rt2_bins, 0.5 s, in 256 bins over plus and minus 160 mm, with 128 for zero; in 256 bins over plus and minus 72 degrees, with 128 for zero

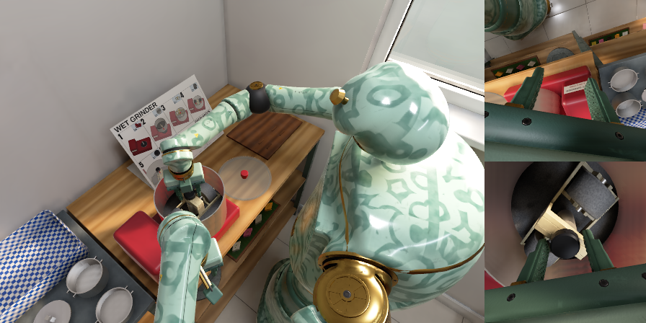R 487 -2 204, -1 -1 -100, -82 -57 1, 47. L 325 241 311, 0 1 -100, 75 66 1, 58. Base. Camera 165 385 968, 21 -58 -78, -94 -34 0

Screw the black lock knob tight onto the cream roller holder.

0 128 128 128 129 128 234 145 128 128 128 128 128 128 121 128 128 128
